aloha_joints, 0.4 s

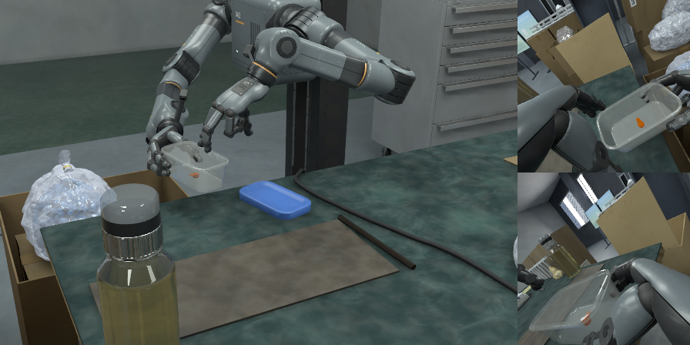R joints 58 -9 -65 46 -75 4 -157, 497 410 84, -25 92 -29, 97 26 1, 70, tips 17 5 124, 28 92 125, 6 90 124, -14 43 56. L joints -32 66 45 125 74 -74 27, 426 506 166, 5 -17 -99, -97 -26 0, 96, tips 17 13 122, 29 -105 124, 6 -107 124, -13 -40 67. Torso joints 517. Camera 923 1640 623, -41 -82 -40, -89 45 0
[-0.556, 1.148, 0.792, 2.177, 1.296, -1.284, 0.478, 1.00, 0.017, 0.013, 0.122, 0.029, -0.105, 0.124, 0.006, -0.107, 0.124, -0.013, -0.040, 0.067, 1.004, -0.160, -1.132, 0.807, -1.315, 0.076, -2.736, 0.73, 0.017, 0.005, 0.124, 0.028, 0.092, 0.125, 0.006, 0.090, 0.124, -0.014, 0.043, 0.056, 0.517]

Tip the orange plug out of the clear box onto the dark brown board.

[-0.432, 1.279, 0.617, 2.089, 1.275, -1.207, 0.564, 1.00, 0.017, 0.013, 0.122, 0.029, -0.106, 0.124, 0.006, -0.107, 0.124, -0.013, -0.040, 0.067, 1.003, -0.159, -1.132, 0.810, -1.314, 0.076, -2.737, 0.57, 0.020, 0.040, 0.119, 0.027, 0.074, 0.125, 0.006, 0.071, 0.121, -0.013, 0.043, 0.056, 0.517]
